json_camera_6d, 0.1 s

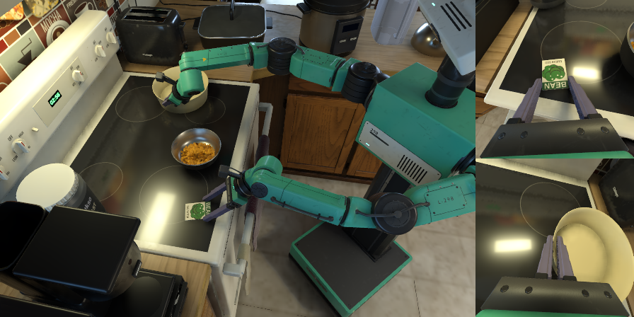R -261 -208 1116, -54 9 84, 37 -87 33, 7. L -88 144 883, -71 48 51, -8 -78 63, 54. Camera 1705, -4 -62 -78
{"right": {"position": [-0.261, -0.208, 1.116], "rotation": [-0.757, -0.490, -0.432, 0.371, -0.867, 0.334], "gripper": 0.007}, "left": {"position": [-0.088, 0.144, 0.883], "rotation": [-0.695, -0.407, -0.593, -0.081, -0.776, 0.626], "gripper": 0.054}}

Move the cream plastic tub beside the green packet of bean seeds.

{"right": {"position": [-0.263, -0.222, 1.098], "rotation": [-0.755, -0.491, -0.435, 0.372, -0.867, 0.332], "gripper": 0.000}, "left": {"position": [-0.079, 0.138, 0.867], "rotation": [-0.693, -0.410, -0.594, -0.081, -0.774, 0.628], "gripper": 0.049}}
